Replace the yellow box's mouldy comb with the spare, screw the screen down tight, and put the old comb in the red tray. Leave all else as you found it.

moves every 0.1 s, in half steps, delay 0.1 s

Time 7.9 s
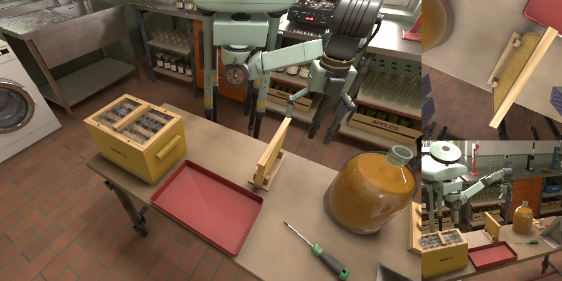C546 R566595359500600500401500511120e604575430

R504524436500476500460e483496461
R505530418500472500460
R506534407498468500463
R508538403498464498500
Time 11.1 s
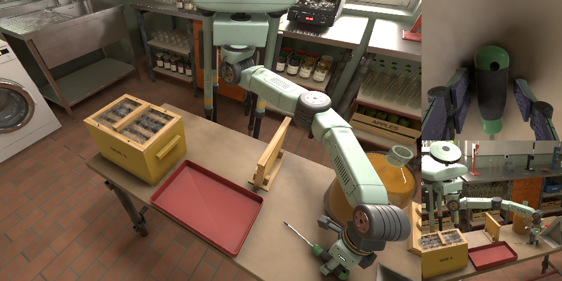C546 R580669292500600500422500438050e577606382

hold
R500500500500500500465
hold
hold
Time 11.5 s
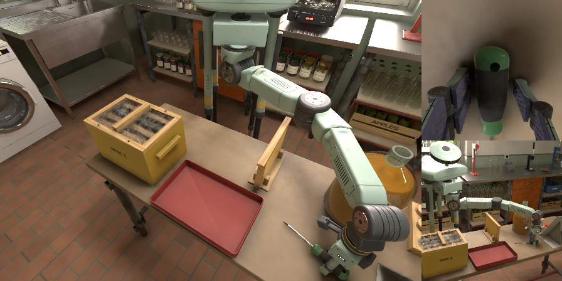C546 R580669292500600500422500438048e577607382

hold
hold
hold
hold
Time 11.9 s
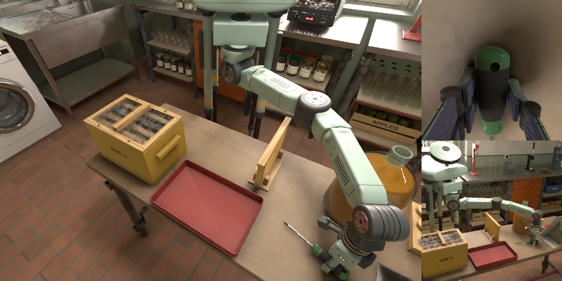C546 R580669292500600500422500438032e577607382

hold
hold
hold
R500494500
